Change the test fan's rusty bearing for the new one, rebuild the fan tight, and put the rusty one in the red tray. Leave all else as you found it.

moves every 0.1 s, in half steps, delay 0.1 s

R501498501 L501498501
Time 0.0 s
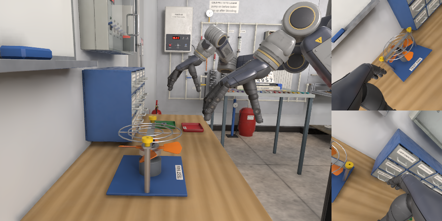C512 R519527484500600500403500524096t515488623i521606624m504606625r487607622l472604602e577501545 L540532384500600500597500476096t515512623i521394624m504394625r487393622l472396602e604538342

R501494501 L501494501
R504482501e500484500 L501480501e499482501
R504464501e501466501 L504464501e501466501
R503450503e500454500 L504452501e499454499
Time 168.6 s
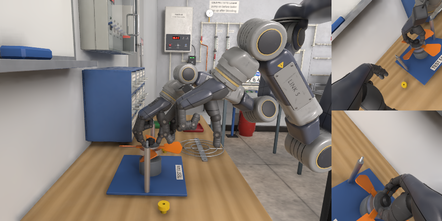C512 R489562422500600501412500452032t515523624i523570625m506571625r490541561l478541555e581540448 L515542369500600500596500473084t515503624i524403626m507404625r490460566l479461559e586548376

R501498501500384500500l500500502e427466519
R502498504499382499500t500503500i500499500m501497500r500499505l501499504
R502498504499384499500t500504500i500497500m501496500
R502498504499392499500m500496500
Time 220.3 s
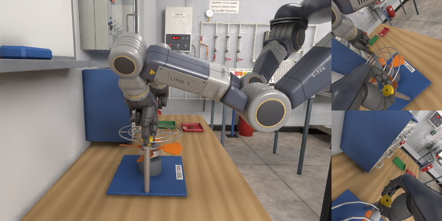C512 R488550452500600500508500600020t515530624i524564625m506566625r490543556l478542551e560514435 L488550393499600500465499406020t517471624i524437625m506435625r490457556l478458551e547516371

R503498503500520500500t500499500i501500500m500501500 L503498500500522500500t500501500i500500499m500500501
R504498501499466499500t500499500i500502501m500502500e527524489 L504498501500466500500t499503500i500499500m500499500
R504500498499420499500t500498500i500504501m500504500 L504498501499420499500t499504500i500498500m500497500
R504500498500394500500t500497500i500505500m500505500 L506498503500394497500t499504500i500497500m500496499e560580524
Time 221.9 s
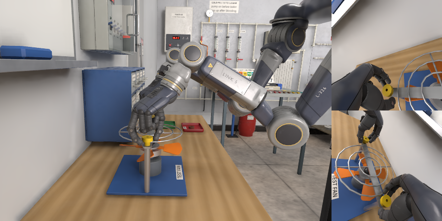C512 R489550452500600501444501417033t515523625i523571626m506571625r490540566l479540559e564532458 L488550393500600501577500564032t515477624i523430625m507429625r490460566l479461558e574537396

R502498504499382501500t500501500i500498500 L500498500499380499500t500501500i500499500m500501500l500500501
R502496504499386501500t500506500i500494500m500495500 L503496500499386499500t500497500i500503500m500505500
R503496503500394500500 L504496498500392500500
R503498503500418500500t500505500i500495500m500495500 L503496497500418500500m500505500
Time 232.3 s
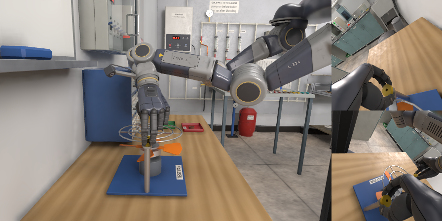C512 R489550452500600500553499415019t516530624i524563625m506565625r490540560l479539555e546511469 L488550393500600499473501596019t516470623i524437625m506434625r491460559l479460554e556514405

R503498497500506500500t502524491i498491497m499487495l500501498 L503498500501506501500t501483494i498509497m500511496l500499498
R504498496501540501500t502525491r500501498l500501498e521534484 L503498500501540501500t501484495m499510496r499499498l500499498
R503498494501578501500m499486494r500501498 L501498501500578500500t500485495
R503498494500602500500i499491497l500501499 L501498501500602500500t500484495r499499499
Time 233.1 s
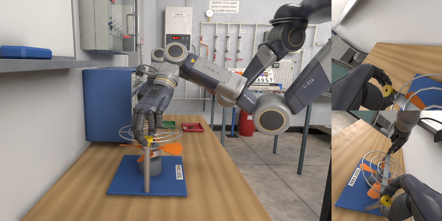C512 R489550452501600500454501411019t516530624i523563624m506565625r490543556l478541551e566533457 L488550393501600500570499572019t516470624i523437625m506435625r490457556l478458551e575538395

R500498497501620501500i499493498m500488495e575540458 L504498498500618500500t501480493
R500500497501620501500 L504498498500618500500t500482494i499510497m500511496
R499498499501622501500t503523492 L504498498500618500500
R499498499500622500500 L504498498500618500500t499483495i499509497m500509497
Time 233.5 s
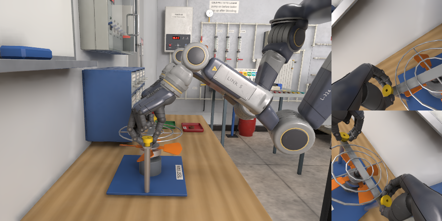C512 R489550451501600500402501480019t514531624i523563624m506566625r490543556l478541551e579539448 L489550393500600499600500491019t516470624i524437625m506435625r490457556l478458551e577542385

R500500500501620501500t503521493 L501498499501620499500t499485495i499508497e445474473
R500500500501620501500 L501498499501620499500t499486496m500508497
R500498503501620501500 L501498499501620499500t499486496i499506498m500507497
R502498504501620499500 L501498499500620500500t499485495
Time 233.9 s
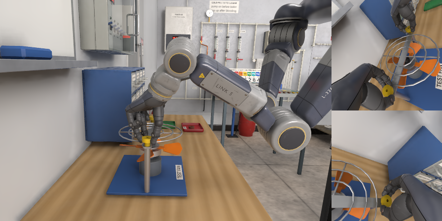C512 R488550451500600499423501564019t512531623i523563624m507567625r490543556l478541551e578533439 L489550393500600499556500417020t517471624i524438625m506436625r490457556l478458551e564535378

R502500504501620499500 L503498497500620500500t498483495i498507498m500507497
R504500504501618499500t509520493i499495498m499484494 L503498497501616499500t496481493i498509497m500508497
R507498504501612499500t512519494i499496499 L503498500500610497500t495477492i498512496m500509496
R509496505500592500500t515518494i498497499 L504496498499590499500i498514495m500509496
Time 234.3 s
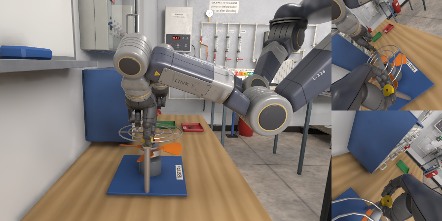C512 R488551451500600500499500600018t506532623i525561624m507568626r490543556l478541551e562516434 L488551393499600500473500404019t521470623i523436625m506437625r490457556l478458551e548518372

R510496504499550499500t516518494 L506496497499550499500t491477491
Lt489478492
Rt517519494m498486494 Lt487480492i499515495m500508497
Ri498493498m498488495
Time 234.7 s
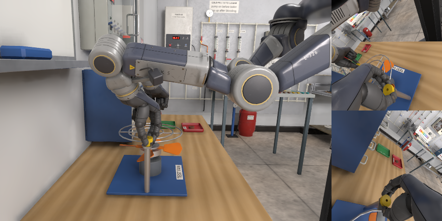C512 R489550452500600500529500596019t510530623i524564625m508565625r490543556l478541551e558511435 L488550393499600500445500416018t523469623i523436625m506437624r490457556l478458551e545512371

Rt514520493 Lt486482493i499513496m500506498
Rt513518495m499490496 Lt489486495i499510497m500505498
Rt506507498i499497499m500496498 L504498498500500500500t495494498i500504499m500503499
R500498500500498500500t500499500i500501500m501500500 L503498500500498500500t501500500i500499500m501500500
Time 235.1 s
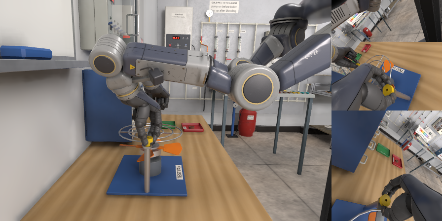C512 R489550452500600500529500596020t510530623i524564625m507565625r490543556l478541551e558510435 L488550393500600500446500416019t521470623i523436625m505437625r490457556l478458551e545512371

Rt500498500i500502500m500502500 Lt501502500i500498500m500499500
Rt501497500i500503500m500503500 Lt500503500i500497500m500497500
Rt501496500i500504500m500504500 Lt499504500i500496500m500496500
Rt503489500i500510500m500510499r500498504l500499502 Lt497510501i500490500m501489500r500502504l500501501
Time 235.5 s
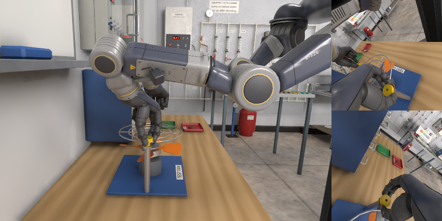C512 R488550452500600500528500596026t510527623i524567625m507569625r490543556l478541551e558510435 L488550393500600500446500416024t523472624i524433625m506434625r490457556l478458551e545512371

R504500501t503482501i500518501m500517500r500499504l501498505 Lt495518501i500483500m501481500l501502505
Rt504481501i500518501m499518500r500498507l500499504 L504496501500498500500t495520501i500482500m500480500r500502507l500501504
R503486503499482501500i500512500e512508490 L504484501500482500500t496514500m500487500l500501503
R503468503499460501500r500501503l500500502 L504470501500462500500t497507500r500500504l500500502
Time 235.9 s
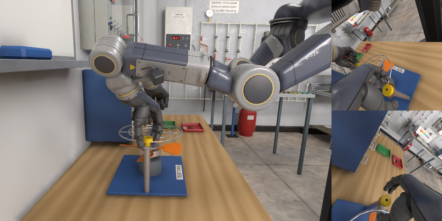C512 R488550452500600500527500596063t514508624i524586626m507587625r490541562l478540555e559511434 L488550392500600500448500415063t518491625i524414626m506413625r490459562l478460555e545514371

R509454503500438500500m500501500r500500502 L507456498500440500500m500499500r500500502
R513446507500418500500r500500502l501500502 L511446497500422500500r500500502l501500502e533548520
R523448513500408500500r500499502 L522448491500412500500
R537458522500406500500l501500502 L535456483500410500500r500500502l500500502
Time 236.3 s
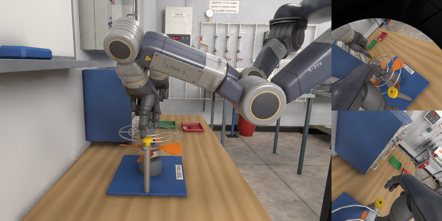C512 R490540452500600499476501597070t514504624i524589625m506589625r490541565l478540558e570523433 L490540392499600500494500400070t515496625i524411625m506411625r490459565l479460557e553524375

R549468530501406501500 L546466475500408500500
R556472534501406501500 L553474470500408500500
R559476536500406500500l500499501 L557476469500410500500
R559476536500406500500 L559476470501410499500l501501501
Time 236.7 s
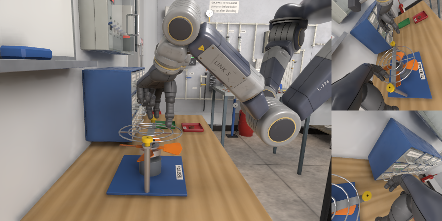C512 R500533458500600500419500558070t514504624i524589625m506589625r490540566l479540559e580535440 L500534386499600500559500420070t515496625i524411625m506411625r490459566l478460559e566537378

R558478535500410500500 L556478470501414499500
R553480531500416500500 L550480473500420500500e537520519
R540484521500436500500 L539484479499440499500e523510516
R526488513500458500500 L524488487499462499500
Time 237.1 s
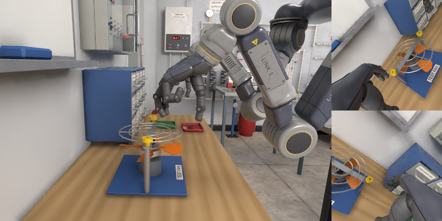C512 R512529465500600500400500498070t514504624i524589625m506589625r490540566l478539560e578538447 L511529379499600500595501469070t515496625i524411625m506411625r490459566l479461560e575542382

R513494507500478500500 L513494493500480500500
hold
hold
hold
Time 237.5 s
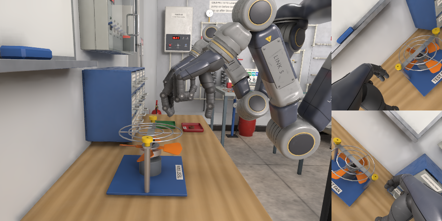C512 R514528467500600500401500484070t514504624i524589625m506589625r490540566l478539560e577537448 L513528378499600500598501482070t515496625i524411625m506411625r490459566l479461560e576542382

hold
R501500501
hold
R501500501
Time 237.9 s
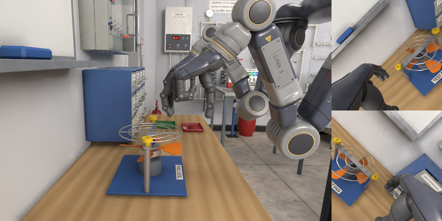C512 R514528467500600500401500484070t514504624i524589625m506589625r490540566l478539560e577537448 L513528378499600500598501481070t515496625i524411625m506411625r490459566l479461560e576542382

hold
hold
hold
hold
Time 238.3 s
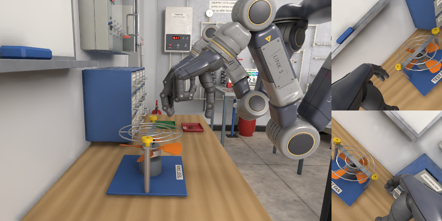C512 R514528467500600500401500484070t514504624i524589625m506589625r490540566l478539560e577537448 L513528378499600500598501481070t515496625i524411625m506411625r490459566l479461560e576542382

done
